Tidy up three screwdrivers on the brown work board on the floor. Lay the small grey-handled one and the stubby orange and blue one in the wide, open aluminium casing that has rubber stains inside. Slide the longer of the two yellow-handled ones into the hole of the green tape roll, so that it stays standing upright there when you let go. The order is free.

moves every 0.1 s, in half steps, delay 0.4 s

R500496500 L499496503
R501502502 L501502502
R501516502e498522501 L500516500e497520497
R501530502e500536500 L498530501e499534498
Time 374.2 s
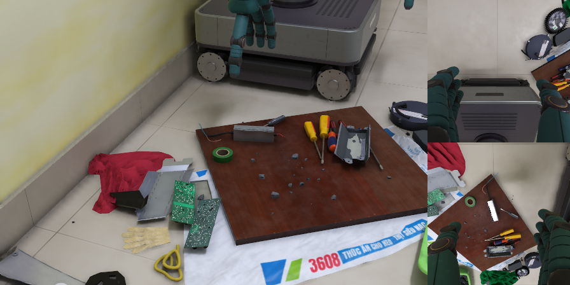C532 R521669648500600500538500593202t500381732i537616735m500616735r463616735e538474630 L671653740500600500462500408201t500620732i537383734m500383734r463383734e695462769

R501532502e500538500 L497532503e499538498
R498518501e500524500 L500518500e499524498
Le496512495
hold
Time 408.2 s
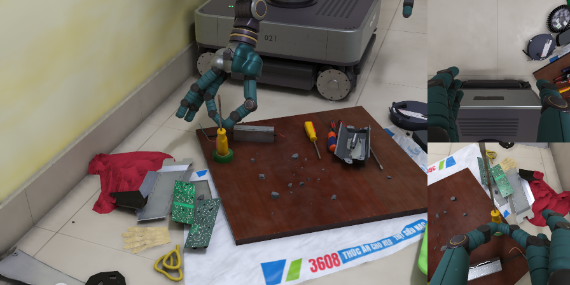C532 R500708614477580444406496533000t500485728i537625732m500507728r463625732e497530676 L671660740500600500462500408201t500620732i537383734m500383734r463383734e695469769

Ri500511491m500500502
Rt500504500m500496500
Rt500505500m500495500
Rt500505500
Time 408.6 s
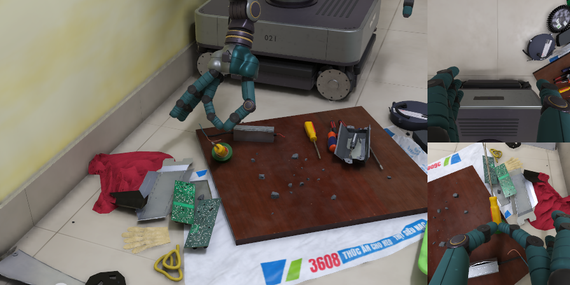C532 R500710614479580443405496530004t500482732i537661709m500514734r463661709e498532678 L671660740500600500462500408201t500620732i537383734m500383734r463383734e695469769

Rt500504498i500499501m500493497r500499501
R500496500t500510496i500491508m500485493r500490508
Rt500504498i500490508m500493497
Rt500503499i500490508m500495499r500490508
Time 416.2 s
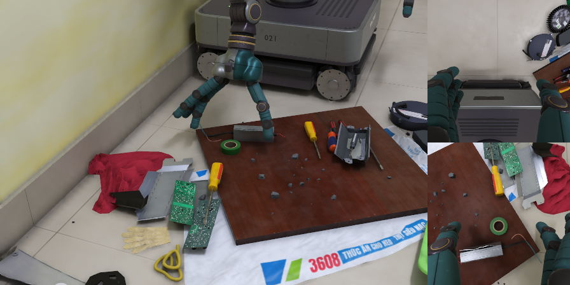C532 R506718623485588456405499530202t500381732i537664706m500617734r463664707e498533678 L671660740500600500462500408201t500620732i537383734m500383734r463383734e695469769

Rt500505502m500487504
Rt500507502m500487504
Rt500510504m500487504
Rm500487503
Rt500506502m500487503
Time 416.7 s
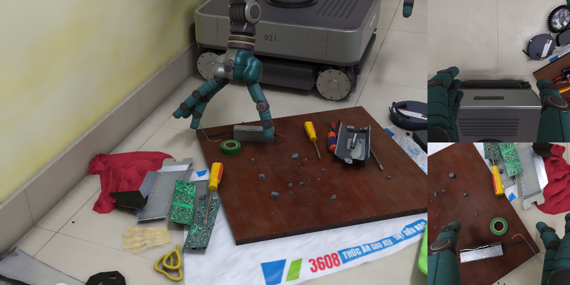C532 R506718623485588456405500530202t500378730i537664706m500614735r463664707e498533679 L671660740500600500462500408201t500620732i537383734m500383734r463383734e695469769

Rm500489502
Rt500505501m500492501
Rt500505501m500494500
Rt500505501m500495500
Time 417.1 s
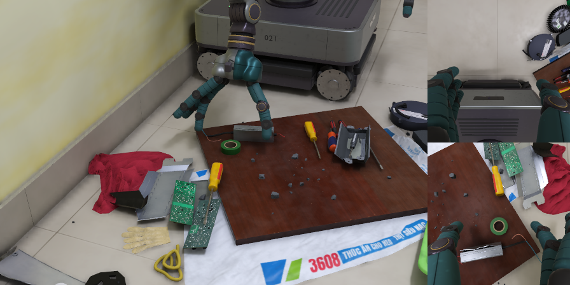C532 R506718623485588455405500530184t500387734i537664706m500599739r463664707e498533679 L671660740500600500462500408201t500620732i537383734m500383734r463383734e695469769

Rt500506501m500495500
Rt500506501m500495500
Rt500506501m500495500
R500500500t500506501m500496500
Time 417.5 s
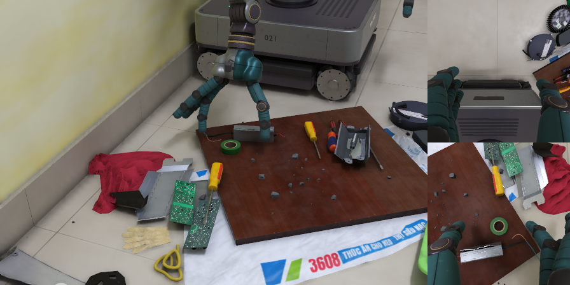C532 R506718623485588455405500530166t500393736i537664706m500587741r463664707e498533679 L671660740500600500462500408201t500620732i537383734m500383734r463383734e695469769

R500504500t500506501m500496500
R500504500t500506500m500496499
R498504501t500505500
R501504502t500505500m500497499
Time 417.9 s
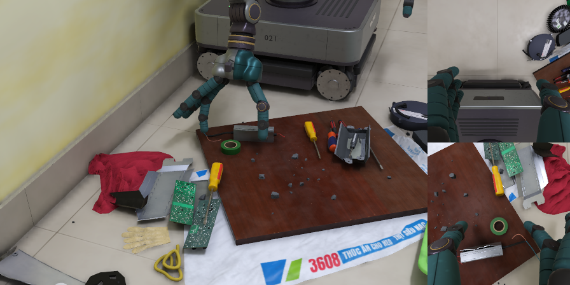C532 R506718623485588455405500530156t500399736i537664706m500583741r463664707e498533679 L671660740500600500462500408201t500620732i537383734m500383734r463383734e695469769

R501504502t500506500m500496499
R500504500t500506500m500496499
R498504501t500506500m500496499
R501504502t500506500m500496499
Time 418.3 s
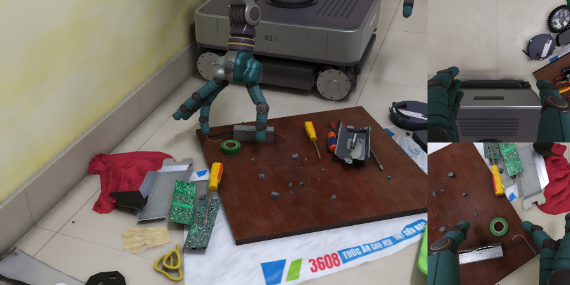C532 R506720623485588456405500530144t500405737i537664706m500578740r463664707e500535680 L671660740500600500462500408201t500620732i537383734m500383734r463383734e695469769

R500504500t500506500m500496499
R500504500t500507499m500496499
R499504503t500507499m500496499
R501504502t500507499m500496499
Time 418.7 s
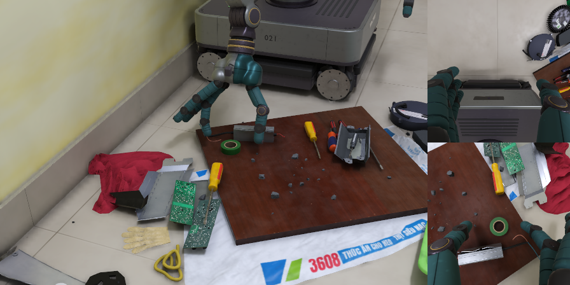C532 R506722623486588456405500530133t500412737i537664706m500573739r463664707e501537681 L671660740500600500462500408201t500620732i537383734m500383734r463383734e695469769

R500504500t500508499m500496499
R498504501t500508499m500496499
R501504502t500508498m500496498
R500504500t500508498m500496499
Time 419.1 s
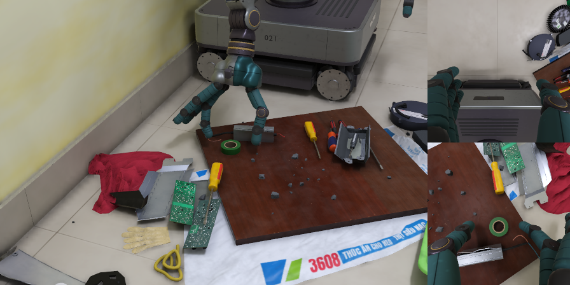C532 R506724623486588456405500530121t500419736i537664706m500568738r463664707e502538682 L671660740500600500462500408201t500620732i537383734m500383734r463383734e695469769

R500506500498500501500t500508498m500496499
R501510502t500508498m500497499
R501512504t500506498
R498512501
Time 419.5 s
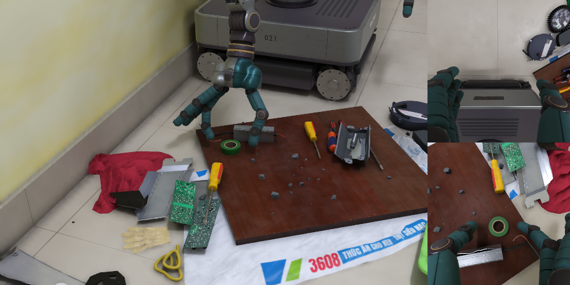C532 R506726623486588455405500531105t500429734i537664706m500562736r463664707e504540683 L671660740500600500462500408201t500620732i537383734m500383734r463383734e695469769

R500514500
R502512499
R500510500
R501506502
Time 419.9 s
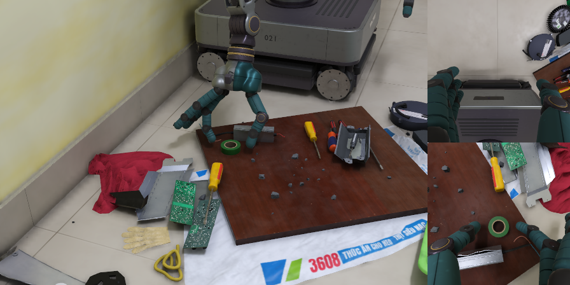C532 R506729623486588455405500530095t500437732i537664706m500560735r463664707e507544685 L671660740500600500462500408201t500620732i537383734m500383734r463383734e695469769

hold
Rm500501500
hold
Rt500503500m500497500
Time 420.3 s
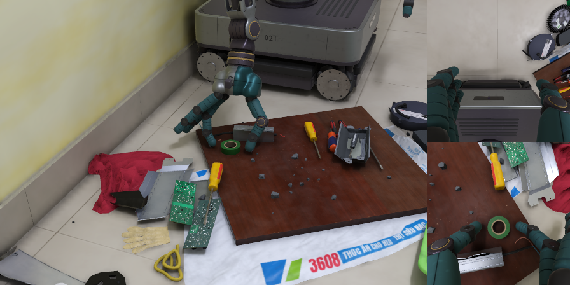C532 R506732623486588455405500530093t500438732i537664706m500559734r463664707e511547687 L671660740500600500462500408201t500620732i537383734m500383734r463383734e695469769

Rt500505500m500495500
hold
Rt500505500m500495500
Rt500505500m500495500
Rt500505500m500495500
Rt500505500m500495500
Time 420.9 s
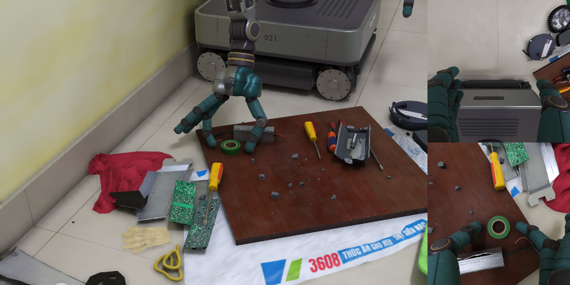C532 R506732623485588455405500530088t500440732i537664706m500556734r463664707e511547688 L671660740500600500462500408201t500620732i537383734m500383734r463383734e695469769

Rt500505500m500495500
Rt500505500m500495500
Rt500505500m500495500
Rt500505500m500495500
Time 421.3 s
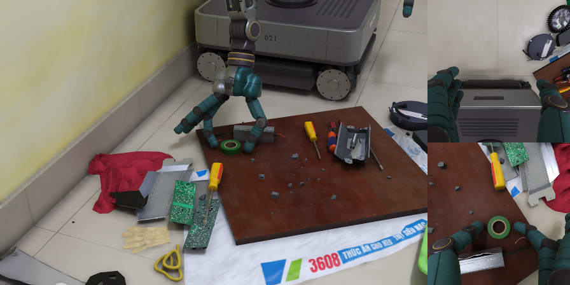C532 R506732623486588455405500530081t500443732i537664706m500553734r463664707e511547688 L671660740500600500462500408201t500620732i537383734m500383734r463383734e695469769

Rt500505500m500495500
Rt500506500m500495500
Rt500506500m500495500
Rt500506500m500495500
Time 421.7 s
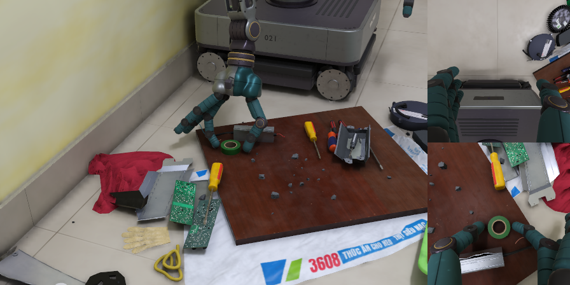C532 R506732623486588455405500530072t500447732i537664706m500547735r463664707e510547688 L671660740500600500462500408201t500620732i537383734m500383734r463383734e695469769

Rt500506500m500495500
Rt500506500m500495500
Rt500506500m500495500
Rt500502499i500499501m500498499
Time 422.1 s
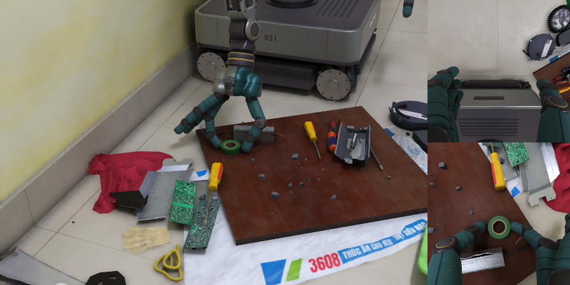C532 R506732623486588455405501530062t500451732i537664706m500541735r463664707e510547688 L671660740500600500462500408201t500620732i537383734m500383734r463383734e695469769

Rt500505498i500493506m500494498r500493506
Ri500490508r500490508
Rt500506499i500490508m500494499r500490508
Ri500490508m500494499r500490508
Ri500490507r500490507
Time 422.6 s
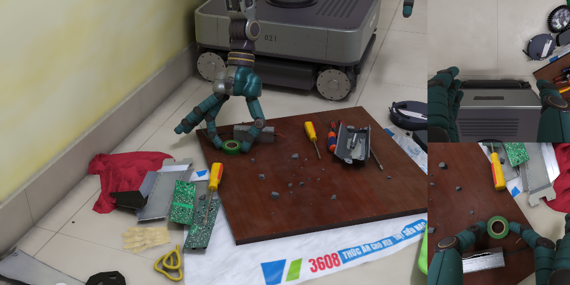C532 R506732623486588455405501530057t500454732i537664707m500539735r463664707e510547688 L671660740500600500462500408201t500620732i537383734m500383734r463383734e695469769

Ri500489507r500489507
Ri500489507r500489507
Ri500491506r500489506
Rt500504499i500495503m500495499r500494504
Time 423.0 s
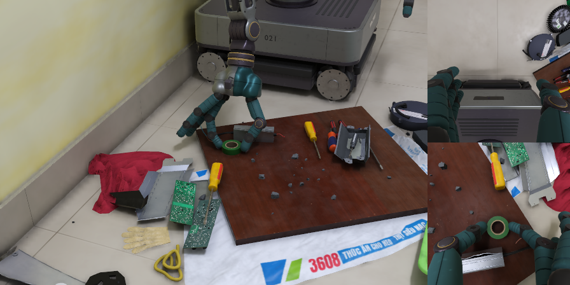C532 R506732623486588455405500530056t500454732i537650718m500538734r463650718e510547688 L671660740500600500462500408201t500620732i537383734m500383734r463383734e695469769

Rt500501500i500502499m500498500r500502499
Rt500499500i500506496m500501500r500507496
Rt500498500
Rt500498500m500502500
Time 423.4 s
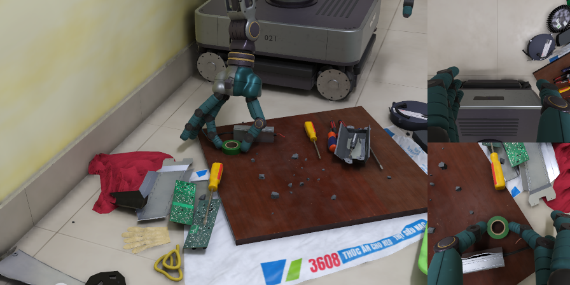C532 R506732623486588455405500530056t500454732i537639725m500538734r463638725e510547688 L671660740500600500462500408201t500620732i537383734m500383734r463383734e695469769

Rt500497500m500503500
Rt500496500m500504500
Rt500495500m500504500
R501498502
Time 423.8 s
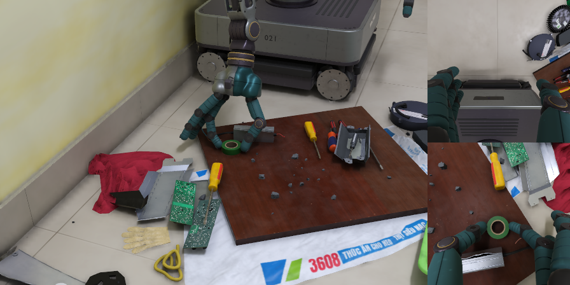C532 R506732623486588455405500531058t500453732i537644722m500540735r463643722e510547688 L671660740500600500462500408201t500620732i537383734m500383734r463383734e695469769

Rt500496500m500503500
hold
R503504501e516508499
R503506501t500498501m500501500e527510493
